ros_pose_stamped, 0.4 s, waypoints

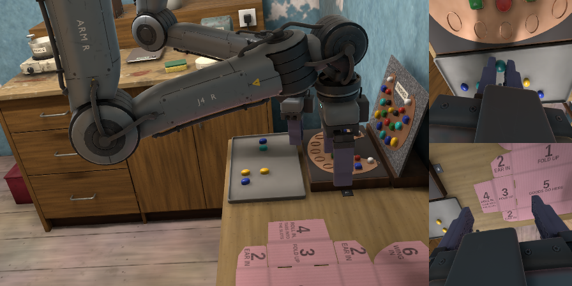R 358 -173 201, 0 0 -100, 0 -100 0, 94. L 315 158 69, 0 0 -100, -30 -95 0, 17. Base. Camera 247 -813 609, -13 87 -48, 99 7 -13
right_pose: {position: {x: 0.3582, y: -0.1729, z: 0.2009}, orientation: {x: 1.000, y: 0.000, z: 0.000, w: 0.000}}
right_gripper: {position: 0.0940}
left_pose: {position: {x: 0.3146, y: 0.1579, z: 0.0692}, orientation: {x: -0.989, y: 0.151, z: 0.001, w: 0.001}}
left_gripper: {position: 0.0168}
base: {forward: 0.0000, left: 0.0000, turn_left: 0.000}

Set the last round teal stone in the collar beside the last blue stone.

right_pose: {position: {x: 0.3582, y: -0.1730, z: 0.2011}, orientation: {x: 1.000, y: 0.000, z: 0.000, w: 0.000}}
left_pose: {position: {x: 0.3857, y: 0.1038, z: 0.0700}, orientation: {x: -0.988, y: 0.152, z: 0.000, w: 0.000}}
left_gripper: {position: 0.0000}
